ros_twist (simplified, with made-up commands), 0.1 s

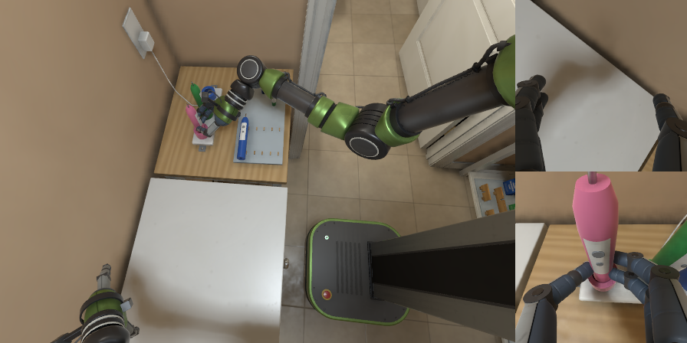R 671 -370 80, 79 6 -60, 10 -99 3, 18, tips 0 -17 143, 12 20 146, -12 16 146. L 742 134 168, 39 -3 -92, 48 -85 24, 126, tips 0 75 145, 12 -74 147, -12 -74 147. Base. Camera 406 29 761, 9 -34 -93, -99 -10 -7

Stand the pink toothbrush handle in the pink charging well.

right_twist: {linear: {x: 0.000, y: 0.000, z: 0.000}, angular: {x: 0.00, y: 0.00, z: 0.00}}
right_gripper: {position: 0.005}
right_thumb: {thumb_x: 0.000, thumb_y: -0.161, thumb_z: 0.061}
right_index: {index_x: 0.000, index_y: 0.160, index_z: 0.070}
right_middle: {middle_x: 0.000, middle_y: 0.140, middle_z: 0.050}
left_twist: {linear: {x: 0.000, y: 0.000, z: 0.000}, angular: {x: 0.00, y: 0.00, z: 0.00}}
left_gripper: {position: 0.126}
left_thumb: {thumb_x: 0.000, thumb_y: 0.000, thumb_z: 0.000}
left_index: {index_x: 0.000, index_y: 0.000, index_z: 0.000}
left_middle: {middle_x: 0.000, middle_y: 0.000, middle_z: 0.000}
cmd_vel: {linear: {x: 0.000, y: 0.000}, angular: {z: 0.00}}
